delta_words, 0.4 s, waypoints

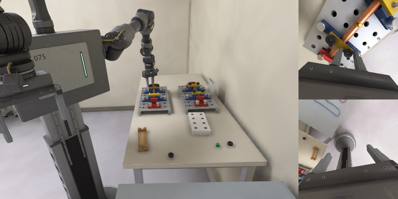R -283 221 352, 0 100 0, -71 0 -70, 110. L -21 500 1311, 0 100 0, -89 0 -46, 33. Camera 611, -3 43 90, 100 6 0

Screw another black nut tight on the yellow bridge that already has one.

R right 0 L right 0 tipaway 0 close 16
